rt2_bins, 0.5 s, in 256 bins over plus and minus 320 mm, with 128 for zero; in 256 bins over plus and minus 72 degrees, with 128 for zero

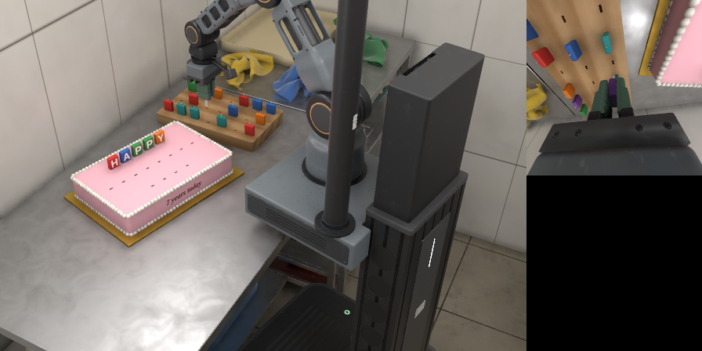R 529 -37 135, 0 0 -100, -19 98 0, 11. Base. Camera -643 1088 1082, 52 -60 -61, -76 -65 0

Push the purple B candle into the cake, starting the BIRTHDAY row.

0 120 170 130 128 128 81 255 128 128 128
